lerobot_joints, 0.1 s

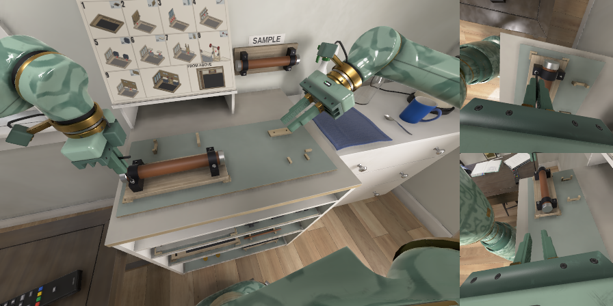R joints 83 83 -65 113 -72 86 -88, 421 -275 183, 2 75 -66, 100 -2 1, 20. L joints 109 35 -91 109 -120 112 118, 469 133 132, 1 1 -100, 99 -14 1, 4. Torso joints 262. Base. Head -20 49. Camera 171 -27 442, 61 -22 -76, -34 -94 0
{"right_j1.pos": 83.4, "right_j2.pos": 82.6, "right_j3.pos": -65.2, "right_j4.pos": 112.9, "right_j5.pos": -72.0, "right_j6.pos": 86.3, "right_j7.pos": -88.1, "right_grip.pos": 18, "left_j1.pos": 108.9, "left_j2.pos": 35.3, "left_j3.pos": -90.6, "left_j4.pos": 108.5, "left_j5.pos": -119.8, "left_j6.pos": 112.4, "left_j7.pos": 118.2, "left_grip.pos": 4, "t1.pos": 261.6, "forward.pos": 0.0, "left.pos": 0.0, "turn_left.pos": 0.0, "pan.pos": -20.2, "tilt.pos": 49.4}

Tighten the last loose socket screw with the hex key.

{"right_j1.pos": 83.4, "right_j2.pos": 82.6, "right_j3.pos": -65.2, "right_j4.pos": 112.9, "right_j5.pos": -72.0, "right_j6.pos": 86.3, "right_j7.pos": -88.2, "right_grip.pos": 18, "left_j1.pos": 108.8, "left_j2.pos": 35.4, "left_j3.pos": -91.0, "left_j4.pos": 108.5, "left_j5.pos": -119.7, "left_j6.pos": 111.8, "left_j7.pos": 116.1, "left_grip.pos": 0, "t1.pos": 261.7, "forward.pos": 0.0, "left.pos": -0.1, "turn_left.pos": 0.0, "pan.pos": -20.1, "tilt.pos": 49.4}
